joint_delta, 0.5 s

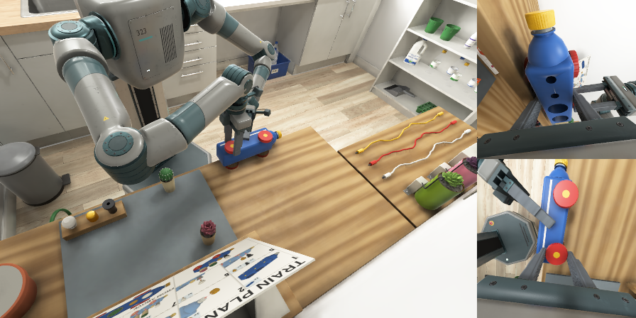R joints 82 24 -81 114 -94 98 23, 515 -51 885, 0 0 -100, 91 -41 0, 55. L joints 34 50 -77 121 -82 -15 -142, 519 31 828, 53 -85 0, 1 0 100, 69. Torso joints 634. Base. Camera 844 -518 1506, -34 54 -77, 79 60 7

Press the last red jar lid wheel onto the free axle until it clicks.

R489500493497486493497490 L500500500499498500502490
